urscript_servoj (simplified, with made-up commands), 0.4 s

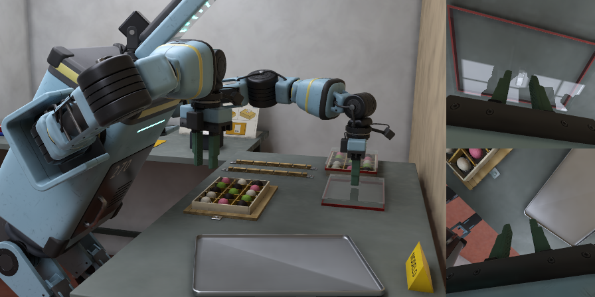R joints 150 42 -92 126 -62 92 18, 367 -153 172, 0 0 -100, 91 -41 0, 32. L joints 133 25 -111 53 -72 84 24, 674 268 45, 0 0 -100, 0 -100 0, 32. Torso joints 346. Base. Camera 717 -1263 458, -26 94 -22, 96 27 1
right: servoj([2.6247, 0.7406, -1.5994, 2.2021, -1.0849, 1.6046, 0.3108])
right: rq_move(180)
left: servoj([2.3149, 0.4412, -1.9393, 0.9213, -1.2603, 1.4604, 0.4260])
left: rq_move(180)
set_torso([0.346])
set_base([0.000, 0.000, 0.0000])

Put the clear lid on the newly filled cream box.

left: servoj([2.2974, 0.4419, -1.9411, 0.9229, -1.2667, 1.4416, 0.4270])
set_base([0.000, 0.000, 0.0001])
